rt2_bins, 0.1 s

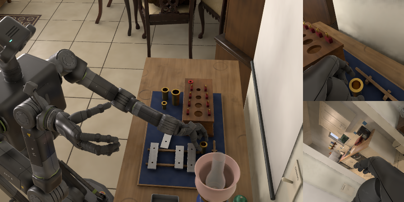R 543 -139 629, 74 67 2, 67 -74 -8, 96, tips 15 -12 123, 21 106 124, 4 106 125, -13 107 122, -28 104 102. L 622 346 69, 53 -4 -85, -7 -100 0, 29, tips 15 -16 124, 15 -77 126, 6 -43 74, -10 -41 66, -22 -39 60. Base. Camera 932 -575 1233, -38 62 -68, 87 48 -5

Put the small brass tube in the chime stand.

0 128 128 128 128 128 128 0 128 128 128 128 128 128 128 128 128 128 128 128 128 128 128 128 128 128 128 128 128 190 128 126 128 128 130 128 128 128 128 128 128 128 128 128 128 128 128 128
